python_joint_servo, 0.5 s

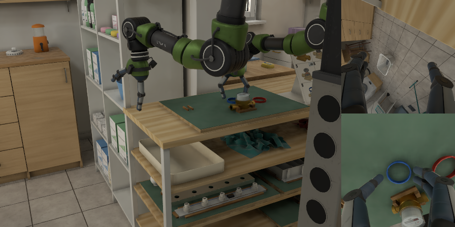R joints -5 13 72 36 -65 114, 569 -116 904, 0 0 -100, -47 -88 0, 64, tips 0 -41 145, 12 40 147, -12 40 146. L joints 21 3 102 -1 -110 -2, 515 385 1010, 53 19 -83, -78 -26 -56, 126, tips 0 75 145, 12 -74 147, -12 -74 147. Torso joints 814. Base. Camera -651 786 1360, 85 -41 -34, -45 -89 -3
right.servo_j([-0.095, 0.219, 1.257, 0.631, -1.128, 1.981])
right.gripper.move(0.064)
right.move_thumb(0.000, -0.041, 0.145)
right.move_index(0.012, 0.040, 0.147)
right.move_middle(-0.012, 0.040, 0.146)
left.servo_j([0.360, 0.044, 1.789, -0.020, -1.928, -0.038])
left.gripper.move(0.126)
left.move_thumb(0.000, 0.075, 0.145)
left.move_index(0.012, -0.074, 0.147)
left.move_middle(-0.012, -0.074, 0.147)
torso.move(0.814)
base.move(0.000, 0.000, 0.000)

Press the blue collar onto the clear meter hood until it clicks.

right.servo_j([-0.096, 0.230, 1.197, 0.647, -1.086, 1.948])
right.move_index(0.012, 0.041, 0.147)
right.move_middle(-0.012, 0.041, 0.146)
left.servo_j([0.359, 0.045, 1.788, -0.020, -1.928, -0.037])
